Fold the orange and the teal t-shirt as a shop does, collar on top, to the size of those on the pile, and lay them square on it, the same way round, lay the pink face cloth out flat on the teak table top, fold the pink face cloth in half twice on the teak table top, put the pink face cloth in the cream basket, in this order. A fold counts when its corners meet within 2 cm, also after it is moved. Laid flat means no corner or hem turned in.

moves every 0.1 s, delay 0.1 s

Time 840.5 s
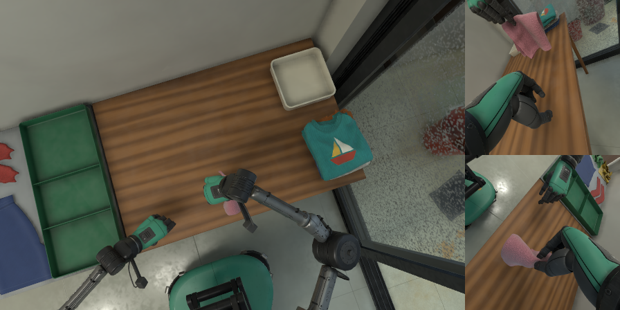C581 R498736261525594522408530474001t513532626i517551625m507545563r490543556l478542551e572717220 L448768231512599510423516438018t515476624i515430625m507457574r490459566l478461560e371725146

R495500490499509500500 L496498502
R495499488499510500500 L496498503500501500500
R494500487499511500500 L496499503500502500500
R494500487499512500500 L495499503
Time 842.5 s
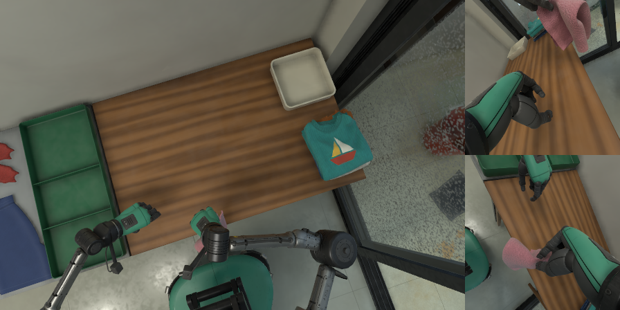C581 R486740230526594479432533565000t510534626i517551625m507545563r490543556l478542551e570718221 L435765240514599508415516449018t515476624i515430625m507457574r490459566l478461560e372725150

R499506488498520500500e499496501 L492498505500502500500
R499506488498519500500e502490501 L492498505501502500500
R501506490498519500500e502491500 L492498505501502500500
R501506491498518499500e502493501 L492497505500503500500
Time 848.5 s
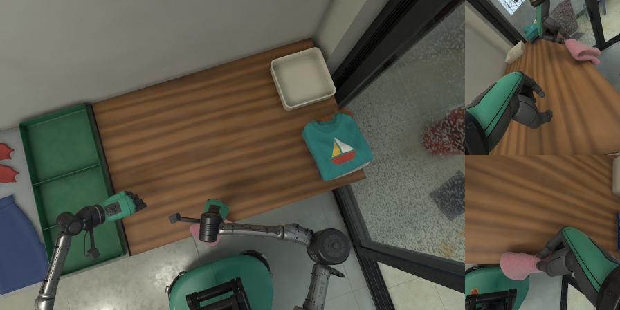C581 R484769239492590457516543589000t509535625i517550625m507545563r490543556l478542551e568723221 L424763248514599506409516461018t515476624i515430625m507457574r490459566l478461560e376725157

R496507525504502499500
R496506525
R497506525503502500500
R496505525504502500500
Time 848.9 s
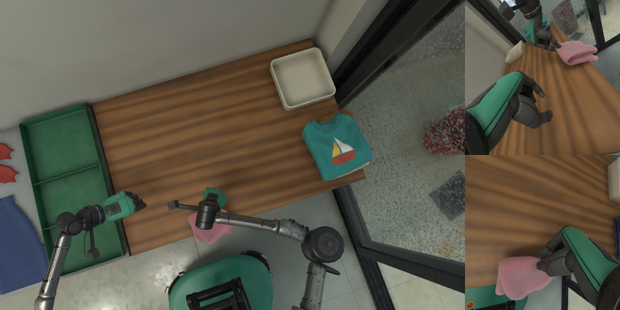C581 R482772249492592461519540590000t509535625i517550625m507545563r490543556l478542551e564723222 L424763248514599506409516461018t515476624i515430625m507457574r490459566l478461560e376725157

R496505524504502499500
R496504523503501499500
R497504522503501500500
R497504521503501500500e491497503
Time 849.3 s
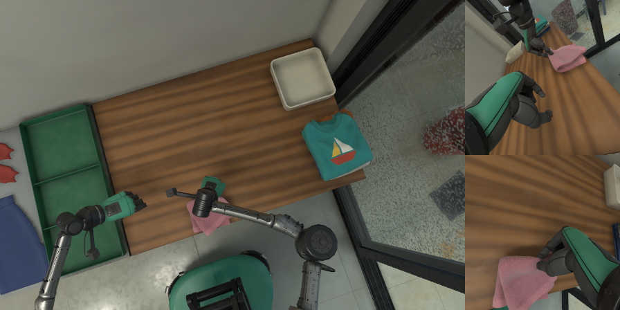C581 R481774259493593465521536591000t509535625i517550625m507545563r490543556l478542551e560724223 L424763248514599506409516461018t515476624i515430625m507457574r490459566l478461560e376725157

R497504520503501500500
R497503518503501499500
R498502516
R498502515502501500500
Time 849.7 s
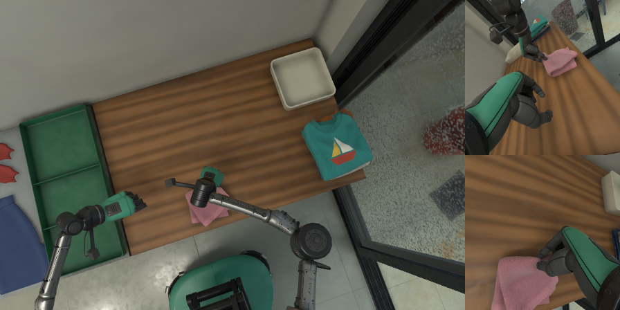C581 R479776268493594468522533592000t509535625i517550625m507545563r490543556l478542551e556723224 L424763248514599506409516461018t515476624i515430625m507457574r490459566l478461560e376725157

R498501512502501500500
R499501507
hold
hold
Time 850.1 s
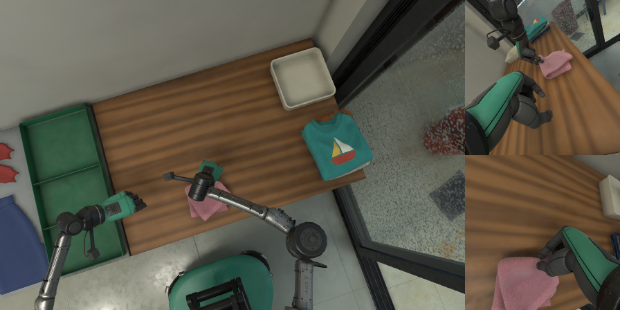C581 R479777273493595470523531592000t509535625i517550625m507545563r490543556l478542551e553723225 L424763248514599506409516461018t515476624i515430625m507457574r490459566l478461560e376725157

hold
hold
L505500497502499501500t500506500i500494500
L510501494503498501500e495497492
L515502492504497502500
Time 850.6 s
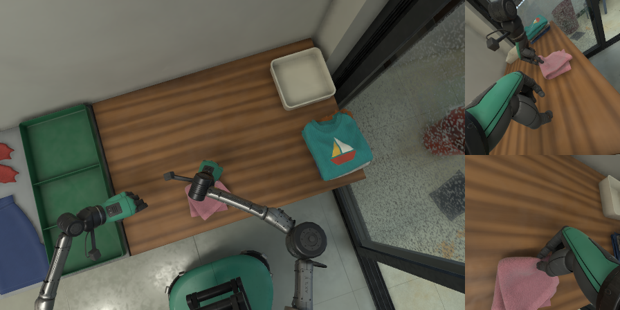C581 R479777273493595470523531592000t509535625i517550625m507545563r490543556l478542551e553723225 L425763247514599508410516460022t515479624i515427625m507457574r490459566l478461560e376725156

L518501491504497502500
L520503490504496503500
L521503490505496503500
L523503490506496503500
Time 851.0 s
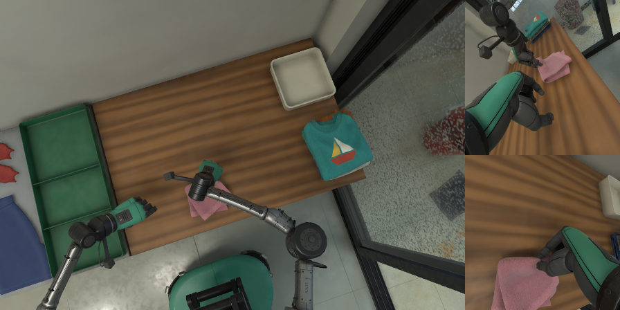C581 R479777273493595470523531592000t509535625i517550625m507545563r490543556l478542551e553723225 L432764244509599514411515456027t515482624i515424625m507457574r490459566l478461560e374725152

R500499500 L525504489506496503500
L526504490506495504500
L527506490507495504500
L528505491507495504500
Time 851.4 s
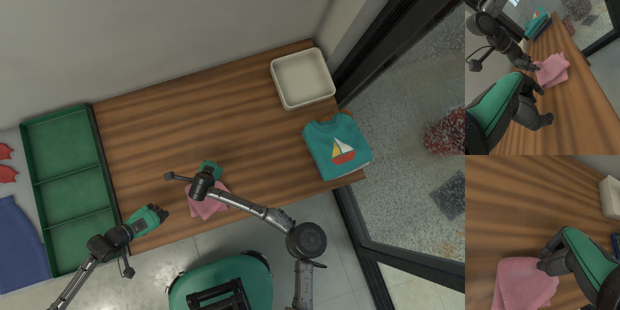C581 R479777273493595470523531592000t509535625i517550625m507545563r490543556l478542551e553723225 L441766241503597523413514452027t515482624i515424625m507457574r490459566l478461560e372725150

L528507492507495504500
L528507494507494505500
L529507495508494505500
L529507496507495504500e510509513
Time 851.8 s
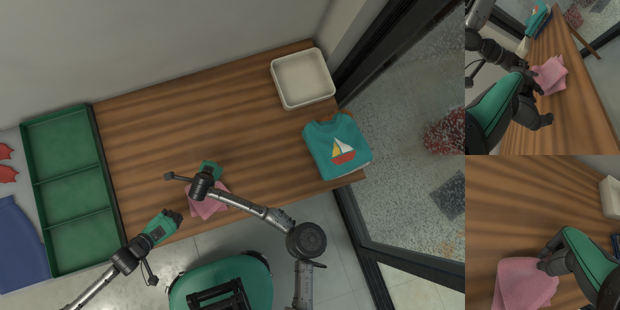C581 R479777273493595470523531592000t509535625i517550625m507545563r490543556l478542551e553723225 L452769238495594532417514447027t515482624i515424625m507457574r490459566l478461560e373726151

L529508498506496503500
L529508500505496503500
L529509501504496503500
L527509501504496503500
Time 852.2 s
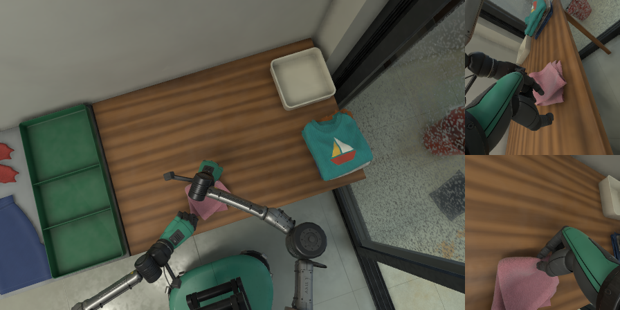C581 R479777273493595470523531592000t509535625i517550625m507545563r490543556l478542551e553723225 L464772238488591539419515443027t515482624i515424625m507457574r490459566l478461560e378731157

L524509501504496503500
L519510502504496502500
L515511502503497502500
L511512503
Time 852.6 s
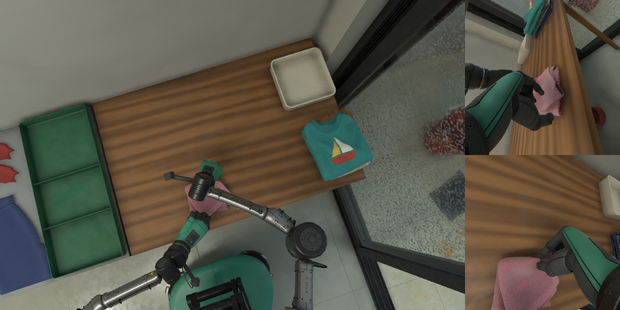C581 R479777273493595470523531592000t509535625i517550625m507545563r490543556l478542551e553723225 L472776239483589543422515439027t515482624i515424625m507457574r490459566l478461560e386738163

L508512503
L505512504
L504512503e505504503
L502511504e504502503
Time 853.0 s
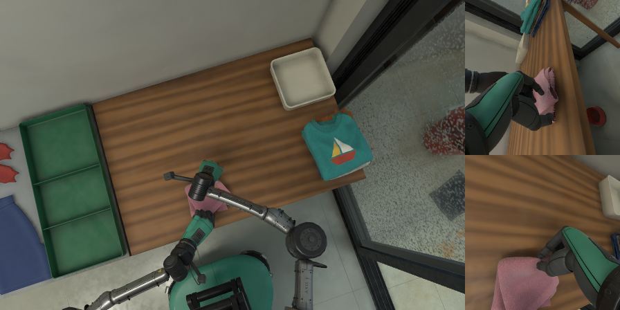C581 R479777273493595470523531592000t509535625i517550625m507545563r490543556l478542551e553723225 L476781240482588544422514439027t515482624i515424625m507457574r490459566l478461560e390741164

L501510503
L501506502
hold
hold
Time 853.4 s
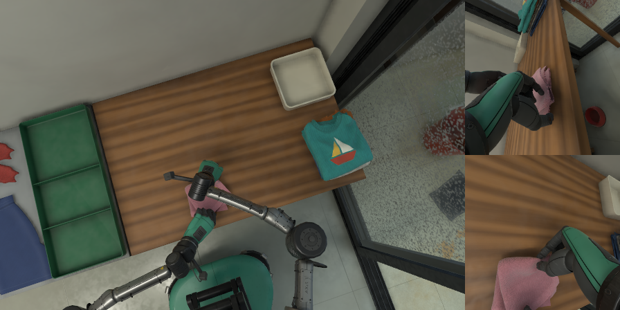C581 R479777273493595470523531592000t509535625i517550625m507545563r490543556l478542551e553723225 L476784241482588544422514439027t515482624i515424625m507457574r490459566l478461560e391742165

hold
L501501500501500499500t500495500i500504500
L501501501502500498500
L502501502503499497500i500504500
L502501502503499497500t500496500i500504500
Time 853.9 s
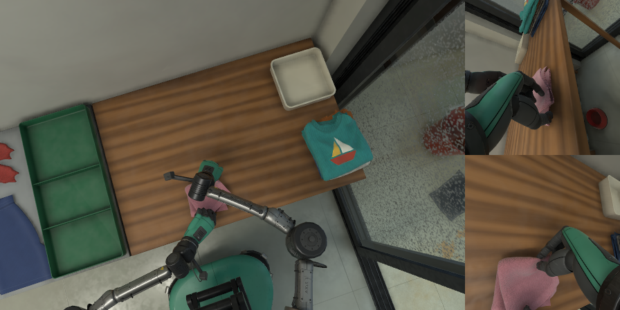C581 R479777273493595470523531592000t509535625i517550625m507545563r490543556l478542551e553723225 L476784242484588545423517439021t515478624i515427625m507457574r490459566l478461560e391743164

L503500502502500497500i500504500
L502499502t500497500i500504500
L502499502500500500500t500497500i500504500
L503499502499500502500t500497500i500504500
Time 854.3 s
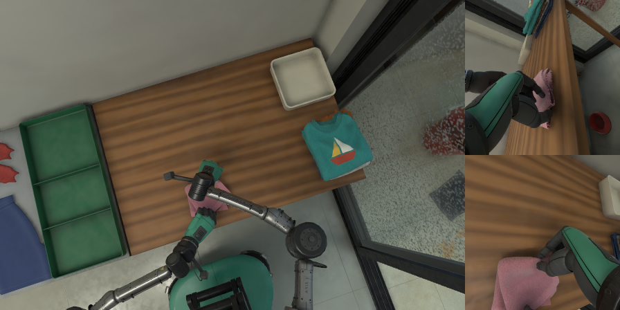C581 R479777273493595470523531592000t509535625i517550625m507545563r490543556l478542551e553723225 L477785243486587547424521439015t515475624i515432625m507457574r490459566l478461560e391744163

L504498503497500504500t500497500i500504500
L504498503496500505500t499496500i500504500
L503498502495500506500i500504500
L502499501496500506500t499496500i500504500
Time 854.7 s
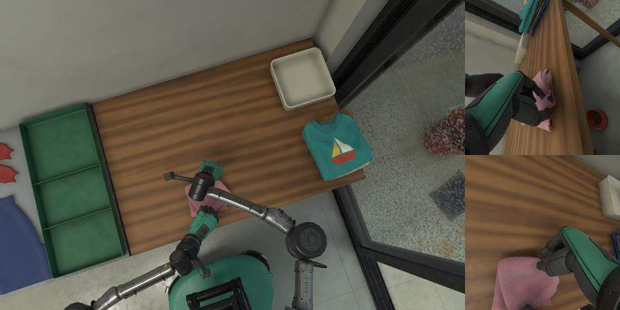C581 R479777273493595470523531592000t509535625i517550625m507545563r490543556l478542551e553723225 L479784244481588544423514438009t515471624i515437625m507457574r490459566l478461560e394743167

Lt500496500i500504500
L500500500499500501500t500496500i500504500
Lt501496500i501505500
L500499500t500496500i500505500
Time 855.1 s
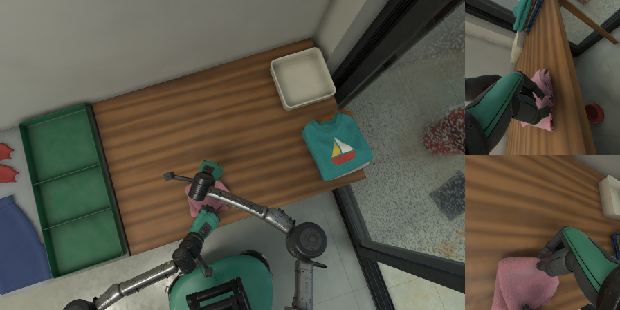C581 R479777273493595470523531592000t509535625i517550625m507545563r490543556l478542551e553723225 L479784244478589541422509438003t515467624i516440626m507457574r490459566l478461560e395742169

Lt500496500i501506500
Lt500495500i501507500
Lt500495500i501508499
Lt499494500i501508498
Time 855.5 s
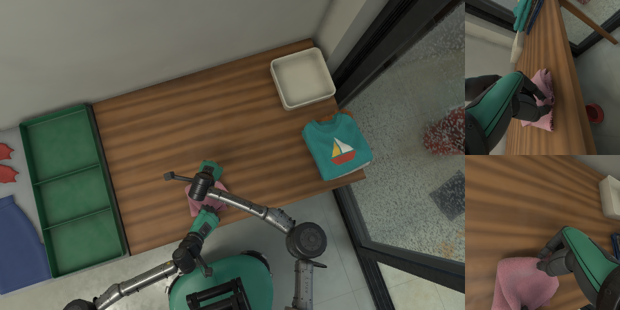C581 R479777273493595470523531592000t509535625i517550625m507545563r490543556l478542551e553723225 L479784244478589541422509438000t515464625i516444627m507457574r490459566l478461560e396741169

Lt500493499i501506498
Lt500493498i501507498
Lt500488496i502512496m500500499r500500498l501500498
L500499499t500486495i502514495m500500497r500500497
L499496499501501500500i502513496l501500497
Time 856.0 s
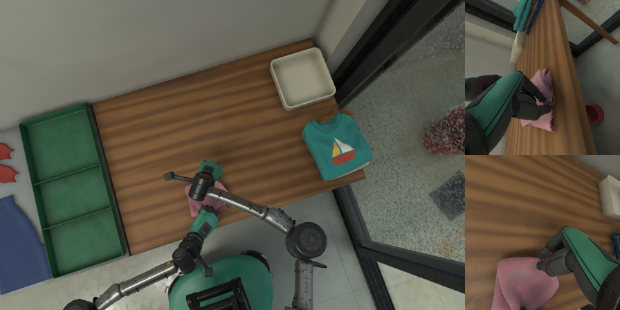C581 R479777273493595470523531592000t509535625i517550625m507545563r490543556l478542551e553723225 L479784244478589541422509438000t515464626i516447626m507456573r490459565l479461559e395741169

L498493499501502499500m500500497r500500497
L496490499502503498500m500500497r500500497l501500497
L496490499503503498500m500500497r500500497
L495491499503503499500m500500497r500500497l500500498
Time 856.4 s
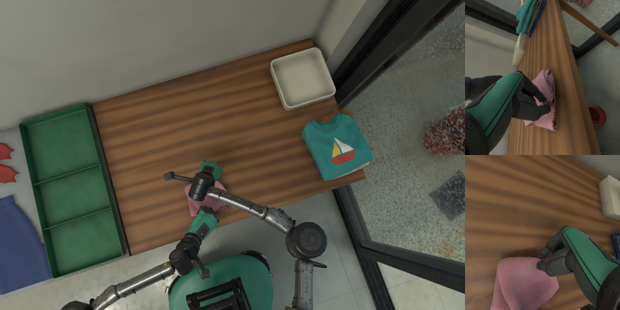C581 R479777273493595470523531592000t509535625i517550625m507545563r490543556l478542551e553723225 L478781243480588543421512440000t516464626i516447626m507456569r490460561l479460556e394741169

L495493499502504499500t500486496m500500497r500500497l500500498
L493495499501506499500m500500497l500500498
L492497499501508500500m500500497r500499498l500499498
L492498500501508500500
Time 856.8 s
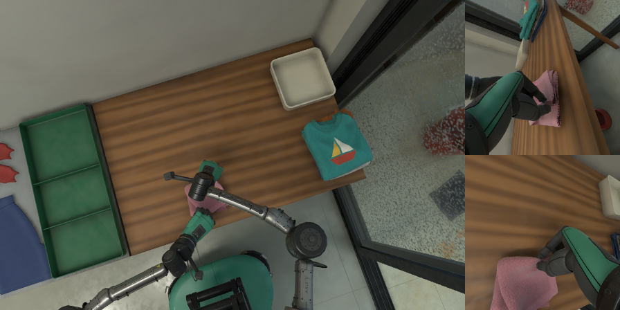C581 R479777273493595470523531592000t509535625i517550625m507545563r490543556l478542551e553723225 L476779243485587547417514446000t516464626i516447626m507456565r491460558l479460553e390739166

L492498501501508500500m500499498r499499499l500499499
L491498501501508500500r499499499l500499499
L490498500501508500500m500499499
L490499501501507500500r500499499l500499499
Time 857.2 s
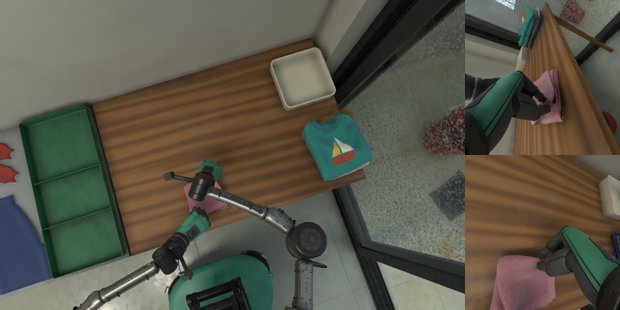C581 R479777273493595470523531592000t509535625i517550625m507545563r490543556l478542551e553723225 L473778244489586549411514456000t516464626i516447626m507455563r490459557l478459552e386735164

L491499501501507500500r500499499e491486497
L491499501500506500500e492486498
L491499501500505500500
L492500501500504500500r500499500
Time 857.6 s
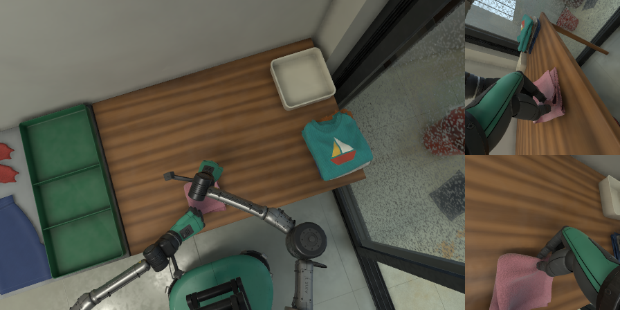C581 R479777273493595470523531592000t509535625i517550625m507545563r490543556l478542551e553723225 L469777244494586551408514464000t516464626i516447626m507455563r490458556l478458551e382730163

L495499501501504500500
L497499501
hold
hold
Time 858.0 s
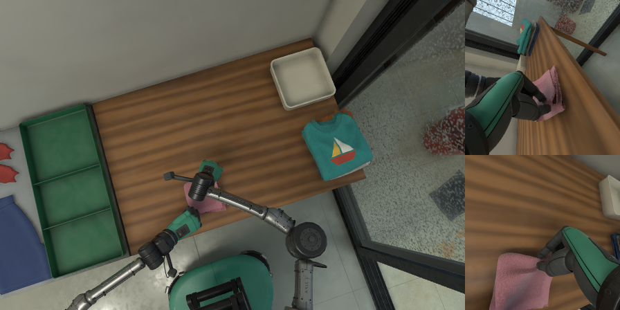C581 R479777273493595470523531592000t509535625i517550625m507545563r490543556l478542551e553723225 L467777245496586552406515469000t516464626i516447626m507455563r490457556l478458551e380728162

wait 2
L502500499500499500500
L503501499
L504501499500498500500
L504501500500497500500
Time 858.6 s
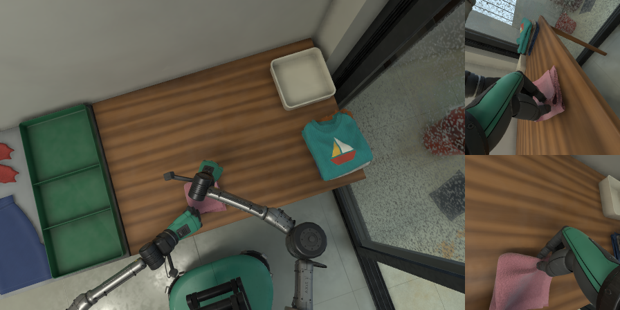C581 R479777273493595470523531592000t509535625i517550625m507545563r490543556l478542551e553723225 L468778245495586552407514468000t516464626i516447626m507455563r490457556l478458551e381728162

L505501500500497500500
L505501500500497500500
L504501499500497500500
L503501499
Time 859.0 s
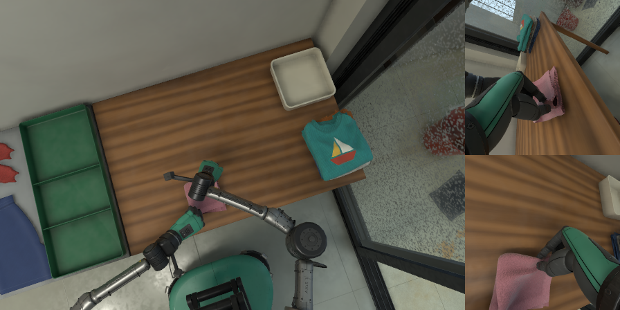C581 R479777273493595470523531592000t509535625i517550625m507545563r490543556l478542551e553723225 L469778245493586551408515463000t516464626i516447626m507455563r490457556l478458551e382731163

hold
hold
hold
L500497500500500498500
L499496499499501496500
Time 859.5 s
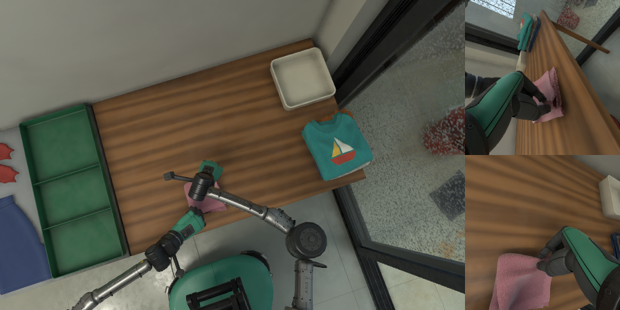C581 R479777273493595470523531592000t509535625i517550625m507545563r490543556l478542551e553723225 L470779245493586551409515462000t516464626i516447626m507455563r490457556l478458551e383732163

L499495499498502494500
L498495499498502492500
L498494500498502490500
L498495500498503489500
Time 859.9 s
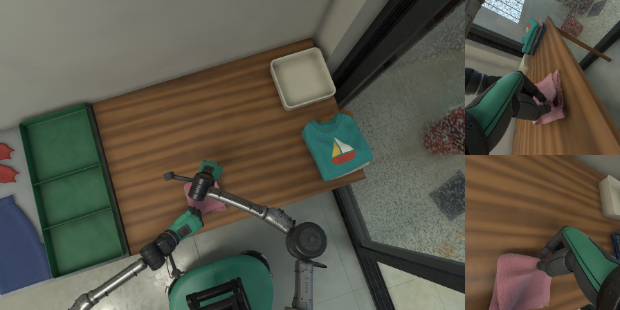C581 R479777273493595470523531592000t509535625i517550625m507545563r490543556l478542551e553723225 L470777244502587549409522464000t516464626i516447626m507455563r490457556l478458551e381730161

L498496500498503489500
L498497499497503489500
L498498499497503489500
L497500500498503488500
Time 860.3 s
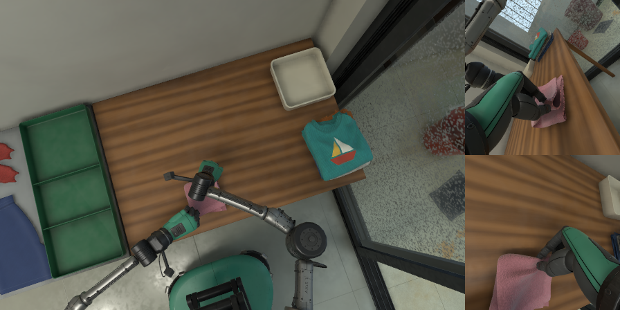C581 R479777273493595470523531592000t509535625i517550625m507545563r490543556l478542551e553723225 L470775244517587546412534467000t516464625i516447626m507455563r490457556l478458551e379728159

L497502501499502489500
L498503501499502489500
L499504500499502490500
L499505499499502491500
